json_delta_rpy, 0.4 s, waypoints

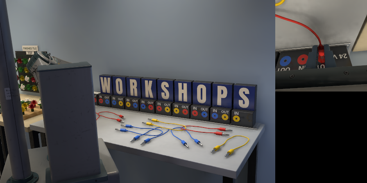R 788 -159 930, 31 -35 -89, 77 64 1, 12. Base. Camera -924 30 1371, 93 -27 -23, -29 -96 -5

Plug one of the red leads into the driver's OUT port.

{"arm": {"position": {"x": 5.8, "y": -6.9, "z": -0.2}, "rotation": {"roll": -0.1, "pitch": 0.3, "yaw": 0.5}, "grip": 0.00}, "base": {"forward": -0.1, "left": 0.0, "turn_left": 0.0}}
